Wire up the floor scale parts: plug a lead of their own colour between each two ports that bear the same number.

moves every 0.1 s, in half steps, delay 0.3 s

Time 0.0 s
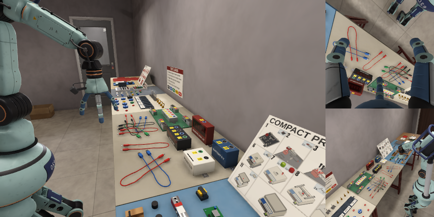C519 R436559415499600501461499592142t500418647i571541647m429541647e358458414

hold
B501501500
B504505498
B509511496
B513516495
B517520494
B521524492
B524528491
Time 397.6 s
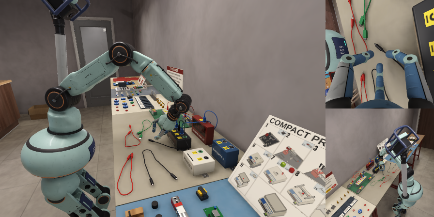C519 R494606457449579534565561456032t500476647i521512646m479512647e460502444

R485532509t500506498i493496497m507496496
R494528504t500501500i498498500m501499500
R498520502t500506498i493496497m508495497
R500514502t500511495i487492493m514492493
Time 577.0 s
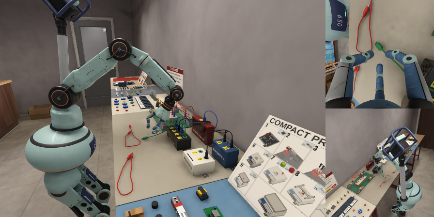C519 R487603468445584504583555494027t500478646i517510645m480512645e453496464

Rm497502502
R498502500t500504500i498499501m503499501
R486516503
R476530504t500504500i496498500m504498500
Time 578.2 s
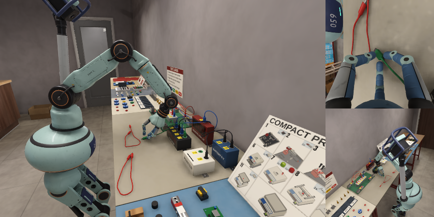C519 R479615469445583503583555495021t500481647i516510646m484509647e455499465

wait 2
Rt500505500i494496499m506496499
hold
Ri494496499m507496499
Ri493496498m507496498
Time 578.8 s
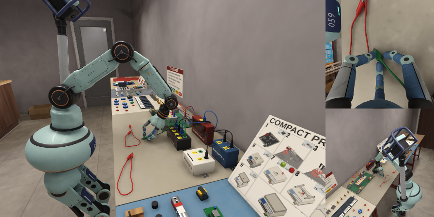C519 R479616469445583503583555495019t500483647i515509646m485509647e455499465

Ri493496498m508496497
Ri493496497m508496496
Rt500502499i492496497m508496496
Rm508497496
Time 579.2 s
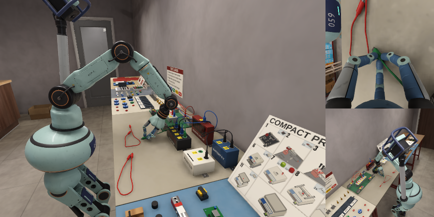C519 R479616469445584503583555495007t500486647i509505646m491504646e455499465

Rt500504498i492498496
Rt500505497i492498496
Rt500506497
hold
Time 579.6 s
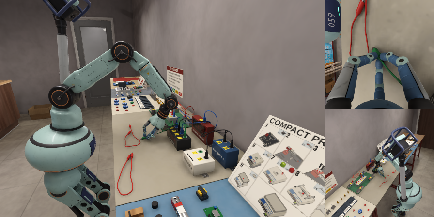C519 R479616469445583503583555495006t500485647i509504646m491503646e455499465

R500498500
R500490500
R500476500
R500452500
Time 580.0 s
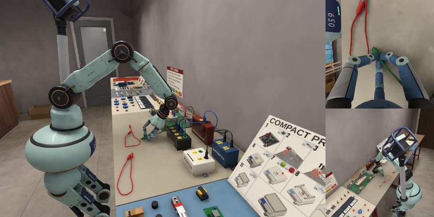C519 R479616469445583503583555495005t500487646i509504646m491504646e455499465

R500436500
R500456500
hold
R500500500
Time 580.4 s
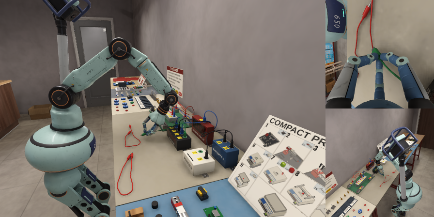C519 R479606469445584503584555495005t500487646i509504646m491504646e451494465

hold
R500496500
R500476498500500496500
R502454494501502490500
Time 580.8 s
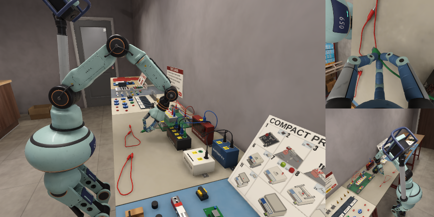C519 R479604469445584503583555495005t500487646i509504646m491504646e450493465

R509432485507504480500
R518422473514504473500
R525430462516504469500
R529446456516504469500
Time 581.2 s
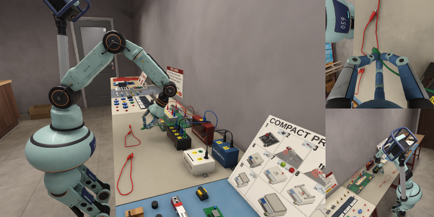C519 R481595467452588506587548495005t500487646i509504646m491504646e444485463

R537456453514502469500
R540464449512502467500
R544470447513500465500
R544476447510498467500
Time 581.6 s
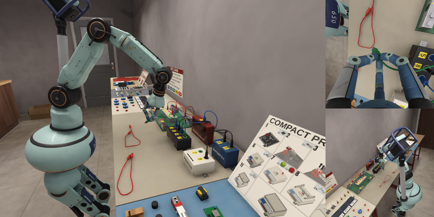C519 R488582459474595518596526497005t500487646i509504646m491504646e432475457

R548478445506498466500
R550478447503496464500
R550478449501494464500
R550478451499494464500
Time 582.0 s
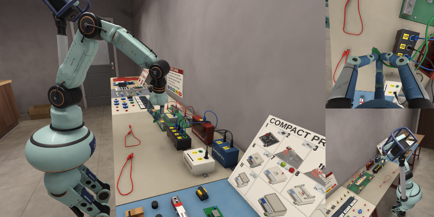C519 R499577447499597526600501499005t500487646i509504646m491504646e427472452

R551478454495494464500
R553476456492494465500
R555474456490492467500
R557474456488492467500
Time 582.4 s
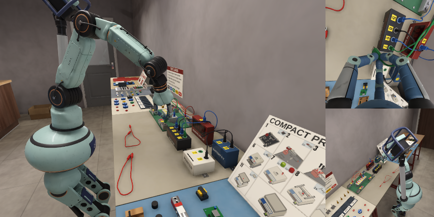C519 R511572436525593526596474504005t500487646i509504646m491504646e425471448

R561476456484492467500
R567482457482492469500
R573498455482492473500
R577518455484492477500
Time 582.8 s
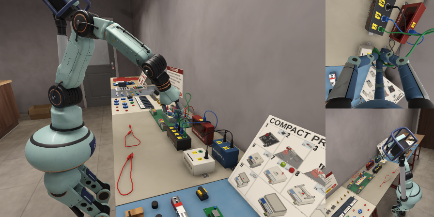C519 R525566426546587520586451513005t500487646i509504646m491504646e426472446

R563554464487494485500
R542582477490496495500
R523574490496498500500
R508552497502498502500
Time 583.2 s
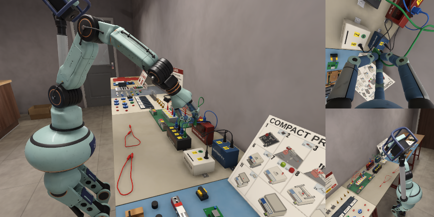C519 R540570417559580514576440524005t500487646i509504646m491504646e434479441

R500526500502500502500
hold
hold
hold
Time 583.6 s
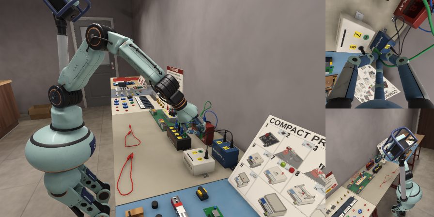C519 R543582415558581513577441526005t500487646i509504646m491504646e441485438

hold
hold
hold
R500520502500504500500
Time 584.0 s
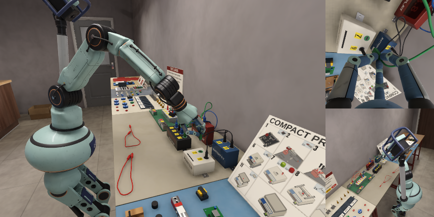C519 R543582415558581513577441526005t500487646i509504646m491504646e441485438

R500540502500506498500
R500548502500506498500
R500544502500506500500
R500526502500506500500
